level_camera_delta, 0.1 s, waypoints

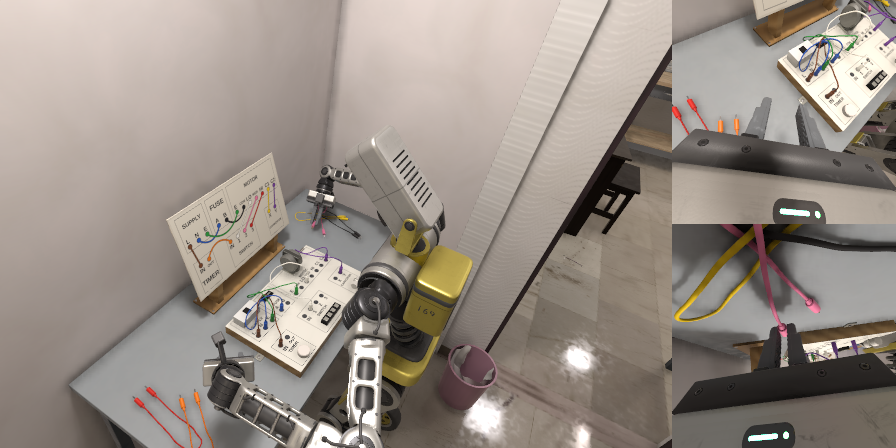R 41 1078 1311, -20 73 -66, 96 0 -29, 10. L -152 943 581, -13 66 74, 98 0 18, 36. Base. Camera 1960, 8 63 77, 99 -12 0

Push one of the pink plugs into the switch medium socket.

R510390520532467497490 B501500500
